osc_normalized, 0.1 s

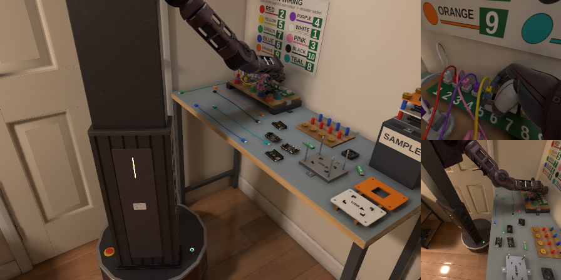R 418 -584 867, 52 26 -81, 54 -84 9, 3, tips 17 27 91, 16 47 92, 5 37 52, -9 36 47, -18 35 43. Base. Camera -1053 -221 1446, 85 -4 -53, -4 -100 1

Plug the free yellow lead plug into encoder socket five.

[0.000, -0.007, -0.002, -0.018, 0.057, 0.019, 1.00, 0.000, 0.000, 0.000, 0.000, 0.000, 0.000, 0.000, 0.000, 0.000, 0.000, 0.000, 0.000, 0.000, 0.000, 0.000, 0.000, 0.000, 0.000]
